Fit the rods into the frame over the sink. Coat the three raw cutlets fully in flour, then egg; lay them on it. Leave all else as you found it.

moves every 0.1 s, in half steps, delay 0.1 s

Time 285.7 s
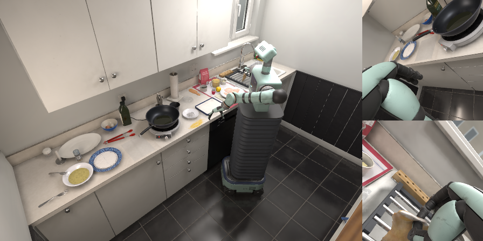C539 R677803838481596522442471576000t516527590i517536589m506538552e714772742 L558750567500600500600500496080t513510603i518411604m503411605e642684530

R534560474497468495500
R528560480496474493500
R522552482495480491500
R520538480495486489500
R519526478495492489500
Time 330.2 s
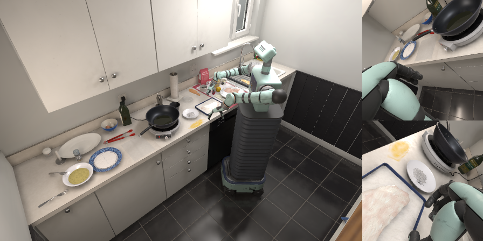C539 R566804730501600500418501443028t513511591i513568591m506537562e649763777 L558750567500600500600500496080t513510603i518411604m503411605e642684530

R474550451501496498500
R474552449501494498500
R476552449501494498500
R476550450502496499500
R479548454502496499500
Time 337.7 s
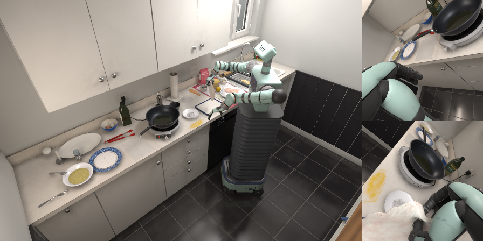C539 R559758700503600501407503464000t514526591i517538589m506538553e611744769 L557750567500600500600500496080t513510603i518411604m503411605e642684530

R501402473499506502500
R500402475499506502500e465424476
R501416481
R501436487498502501500
R502458493499502502500
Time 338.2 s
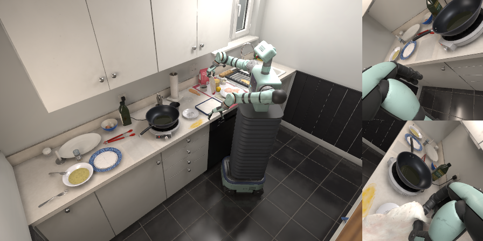C539 R558733693501600500405501470000t514526591i517538589m506538553e600722764 L557750566500600500600500496080t513510603i518411604m503411605e642684530

R501480498
R502492501
hold
hold
hold
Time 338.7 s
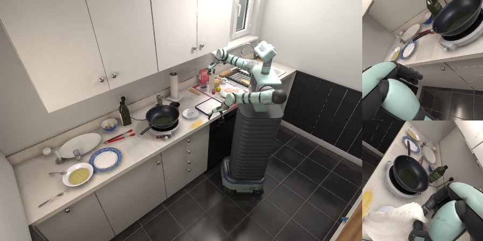C539 R558728692500600500404500471000t514526591i517538589m506538553e599717763 L557750567500600500600500496080t513510603i518411604m503411605e642684530

hold
hold
hold
hold
hold
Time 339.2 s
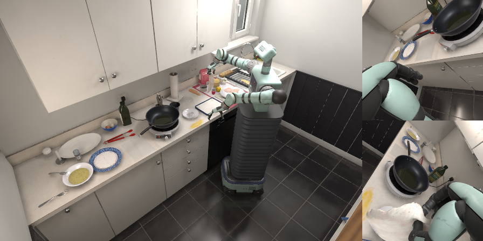C539 R558728692500600500404500471000t514526591i517538589m506538553e599717763 L557750566500600500600500496080t513510603i518411604m503411605e642684530

hold
hold
hold
hold
hold
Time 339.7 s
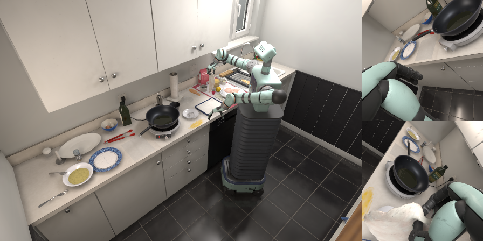C539 R558728692500600500404500471000t514526591i517538589m506538553e599717763 L557750567500600500600500496080t513510603i518411604m503411605e642684530

hold
B502502500
B505505500
B509507500
B512510500
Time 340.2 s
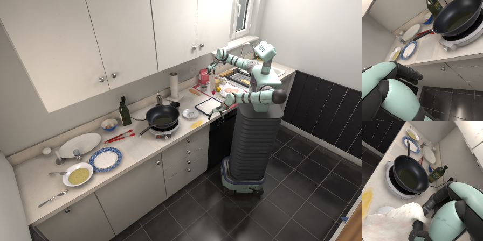C539 R558728691499600500404499471000t514526591i517538589m506538553e598717762 L557750566500600500600500496080t513510603i518411604m503411605e641684529

B515513500
B518516500
B522519500
B525521500
B527523500
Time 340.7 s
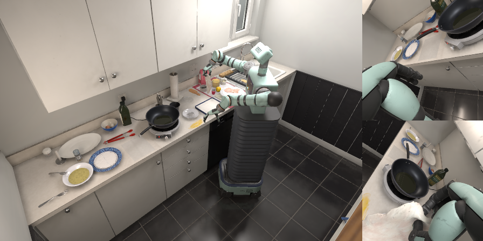C539 R548728684500600500404499471000t514526591i517538589m506538553e589717754 L547750559500600500600500496080t513510603i518411604m503411605e632684522

B530526501
B532528501
B535530500
B538533500
B540535500
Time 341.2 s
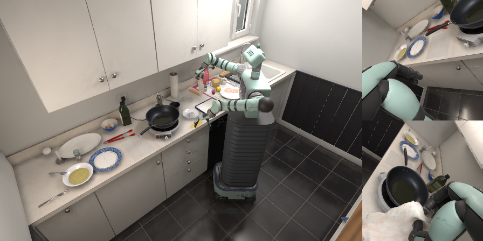C539 R530728669500600500404499471000t514526591i517538589m506538553e571717740 L530750544500600500600500496080t513510603i518411604m503411605e614684508

B542537500
B545538500
B547540501
B548542501
B549543500
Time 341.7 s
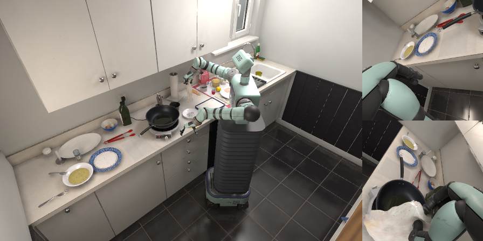C539 R505728649500600500404500471000t514526591i517538589m506538553e546717720 L504750524500600500600500496080t513510603i518411604m503411605e589684488

B551544500
B552545500
B553546500
B554546501
B555547501
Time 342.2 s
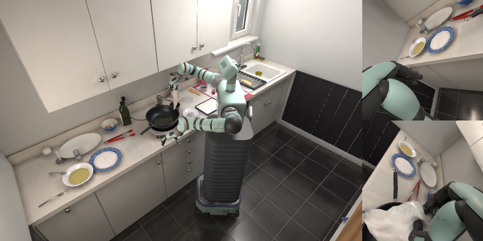C539 R475728625500600500404500471000t514526591i517538589m506538553e516717696 L475750500500600500600500496080t513510603i518411604m503411605e560684464

B556548500
B556548500
B556548500
B555548501
B555548501
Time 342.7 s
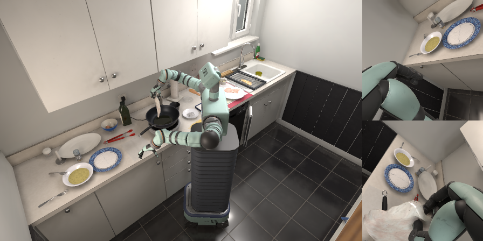C539 R443728600500600500404500470000t514526591i517538589m506538553e484717671 L442750474500600500600500496080t513510603i518411604m503411605e528684439

B555548500
B554547500
B553546500
B552545500
B551544501
